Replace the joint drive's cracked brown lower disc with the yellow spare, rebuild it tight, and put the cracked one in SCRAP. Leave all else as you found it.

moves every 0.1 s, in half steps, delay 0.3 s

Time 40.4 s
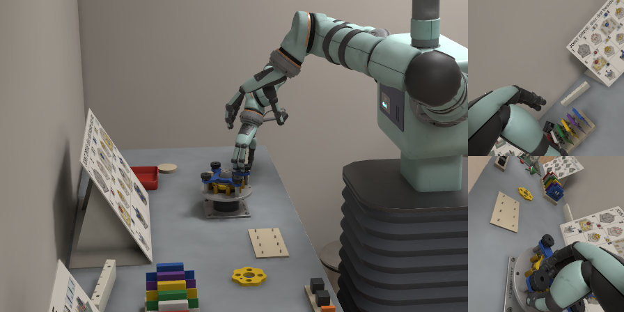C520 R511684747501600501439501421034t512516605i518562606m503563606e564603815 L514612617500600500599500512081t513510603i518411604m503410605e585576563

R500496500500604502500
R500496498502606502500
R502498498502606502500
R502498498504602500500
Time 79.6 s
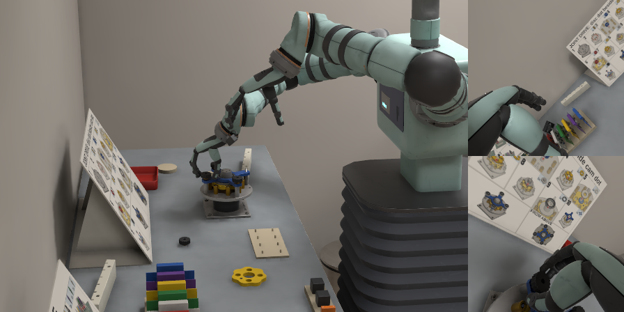C520 R484684732500600499409500541033t513516604i517562605m503562605e539630790 L513612617500600500599500512081t513510603i518411604m503410605e585576563

R502498500500498500500t500504500i500497500m500497500
Rt500505500i500496500m500495500
R502498500500496500500t500505500i500495500
R502498500500490500500t500504500i500496500m500496500
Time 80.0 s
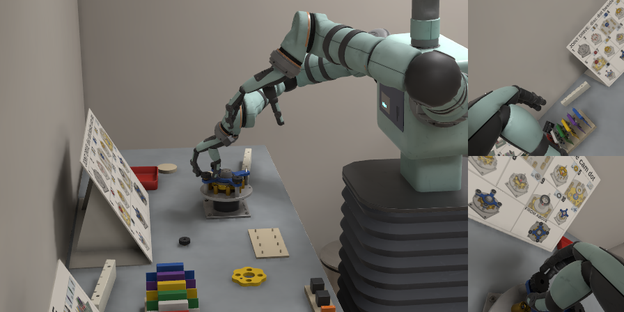C520 R484684732500600500409500541032t513517604i517561605m503561605e539631789 L514612617499600500599500512081t513510603i518411604m503410605e586576563

R502496502500474502500t501514496i500491498m501495498
R504496502500456502500t504533485i499478491m501489495
R504496502500430500500t506545471i499469484m501483492
R502496502500408498500t505541475i500471486m501485493e527460549
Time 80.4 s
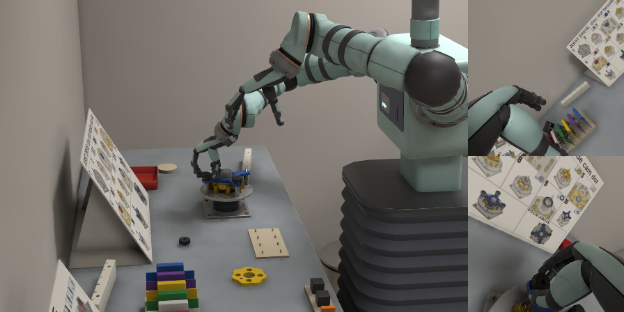C520 R484684732500600500404500528021t514523604i517557605m503557605e540630791 L514612617500600500599500512081t513510603i518411604m503410605e586576563

R502496502498398500500t504539477m501484493
R502496502498394500500t502535481i500475489m501486494
R502496502498400500500t501530486i500479492m500488496
R500496502498406500500t500523491i501483494m500491497
